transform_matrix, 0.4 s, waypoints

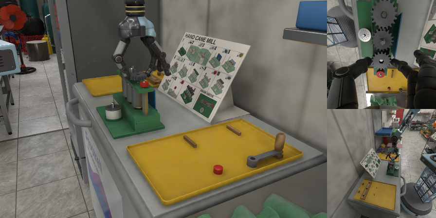R 489 -255 1051, -1 -1 -100, 93 -35 0, 51, tips 0 -39 175, 30 95 176, 0 36 178, -30 95 176. Base. Camera -67 -924 1286, 65 65 -39, 70 -71 0
matrix: 0.355 0.935 -0.006 0.489 0.935 -0.355 -0.005 -0.255 -0.007 -0.004 -1.000 1.051; gripper: 0.051; thumb: 0.000 -0.039 0.175; index: 0.030 0.095 0.176; middle: 0.000 0.036 0.178; ring: -0.030 0.095 0.176
base: 0.000 0.000 0.000

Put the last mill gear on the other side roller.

matrix: 0.355 0.935 -0.005 0.489 0.935 -0.355 -0.006 -0.255 -0.007 -0.002 -1.000 1.043; gripper: 0.037; thumb: 0.000 -0.025 0.173; middle: 0.000 0.016 0.173; ring: -0.030 0.096 0.176
